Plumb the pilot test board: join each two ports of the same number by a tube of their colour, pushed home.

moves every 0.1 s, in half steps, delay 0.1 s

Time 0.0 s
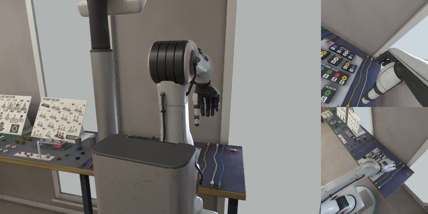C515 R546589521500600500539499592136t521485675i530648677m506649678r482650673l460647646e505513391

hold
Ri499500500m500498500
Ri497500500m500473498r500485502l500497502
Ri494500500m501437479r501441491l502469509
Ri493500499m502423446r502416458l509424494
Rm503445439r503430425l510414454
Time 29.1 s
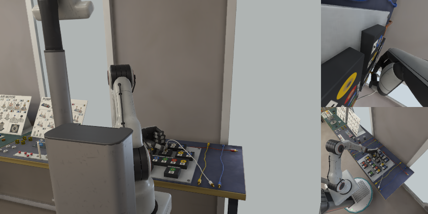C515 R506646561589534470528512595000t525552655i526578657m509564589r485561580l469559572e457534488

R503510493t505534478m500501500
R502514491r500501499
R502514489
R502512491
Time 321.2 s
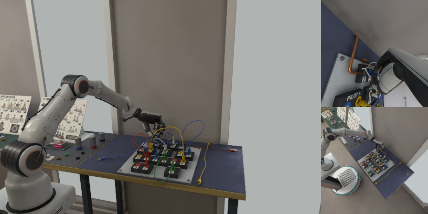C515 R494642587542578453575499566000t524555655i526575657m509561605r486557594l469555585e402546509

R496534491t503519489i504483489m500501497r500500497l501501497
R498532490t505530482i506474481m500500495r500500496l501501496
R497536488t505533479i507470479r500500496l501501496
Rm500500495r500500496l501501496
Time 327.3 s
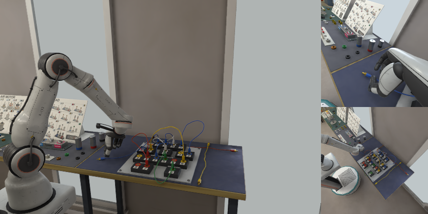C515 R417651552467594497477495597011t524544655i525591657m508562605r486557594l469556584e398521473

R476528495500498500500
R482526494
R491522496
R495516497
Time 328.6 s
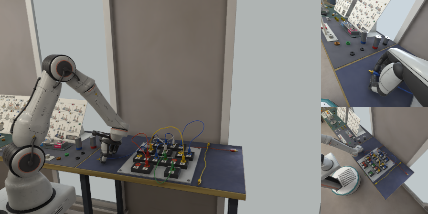C515 R412660551467594497475495597004t524548655i526585657m508562605r486557594l469556584e400523476

Rt500503500i500495500
Rt500503500i500495500
Rt500504500i500499499
Rt501503498i501495497l501500500
R498500499m500500498r500500498l501500499
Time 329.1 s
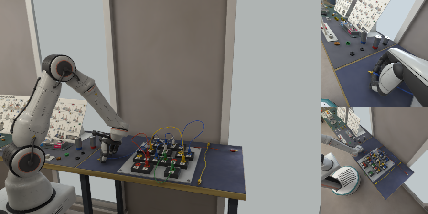C515 R412660551467594497476495597000t524551655i526581658m509562605r486557594l469556584e400523476

Ri501495498r500501497l501500498
Rm500500497
Rt500503499l500500498
Ri500497499
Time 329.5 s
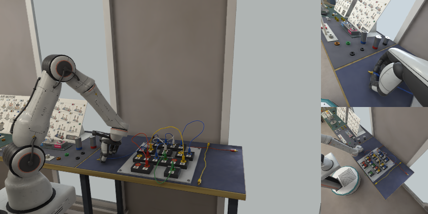C515 R411660551467594497476495597000t525551654i526579656m509562602r486558591l470556583e400523476

R500498498r500500499
R504484501503500497500
R510472506506502492500
R511468512513508485500t501504499i501496499m500500499
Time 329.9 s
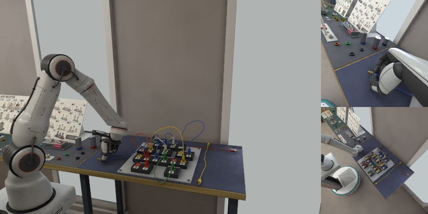C515 R412658551469595498476494597000t524551654i526579656m509562602r486558590l470556581e399522476

R510476518517512477500t501505498i501495498m500500498r499500499l500500499
R511486520520514471500r499501498
R511492522519516469500t500507497i501494497m500500498r500501497l501501498
R516494523517516469500i501493497m500501498l501501498
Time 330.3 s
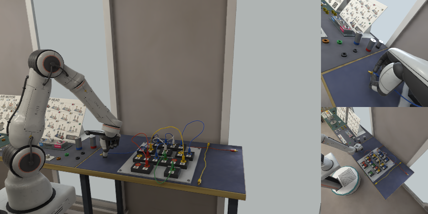C515 R416654556486598512483485597000t525551654i526578657m509562600r486558589l469556581e391518469

R521490526515516468500t500508497m500501498r500500498
R530484530513516466500i501492496m500500498l500500498
R536478533510516465500t501509496m500500498r500501498
R543476533508514465500i502491495m500500498
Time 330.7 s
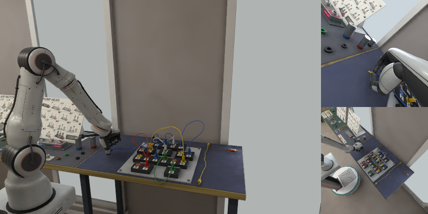C515 R423651563512597522490479597000t524551655i526578657m509562597r486558587l470557578e385515466

R547476532506512466500t501510495m500500498r500501498l501501499
R552478531505510468500
R556482530503510469500t501511495i502489494m500500498r499500498l500501499
R558486527500510467500
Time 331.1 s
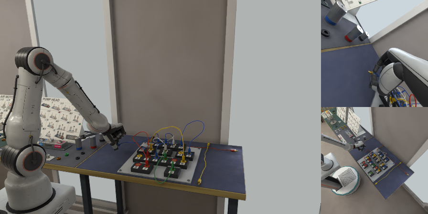C515 R435646570536590524493477597000t525552655i526578657m509562595r486559585l470558577e383515466

R559492523498508466500t501513494i502488493m500501498r500501498l500500499
R558496519496510466500
R557496515496512466500t501514494i502487493m500500498r500501498l501500498
R556494511494514464500t502515493
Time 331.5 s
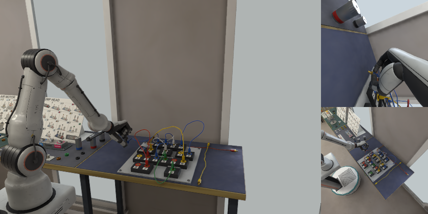C515 R448644575558580518496481598000t525552655i526578657m509563593r486560583l469558576e384517472

R553490508492516465500i503486492m500500498
R548486503488518466500
R543482498486520466500t502516492i503484491r500501498l500501499
R538478497484522467500
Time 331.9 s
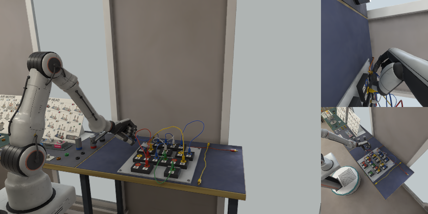C515 R460642575576564504504489599000t525552655i529578657m509563591r486560582l469558574e386520479

R534478496481524470500i499484490m500501499l500501499
R534480494479524472500t503517491m500501498
R533486492479524474500
R529500491483520479500
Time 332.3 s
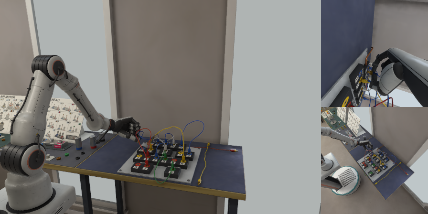C515 R468637573587547482520501598000t523552655i532577657m509564589r486561580l469559573e385523487

R522518491486514485500
R515520492491508490500
R505510497t505517491i497484490r499501499l500500499
hold
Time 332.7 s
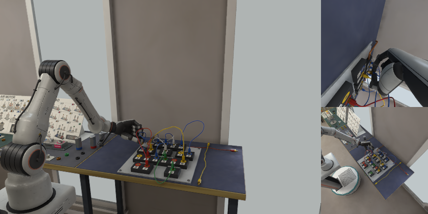C515 R473639571588537471529507595000t523552655i532577657m509564589r486561580l469559573e387529495

hold
Rt506517490l501500500
hold
hold
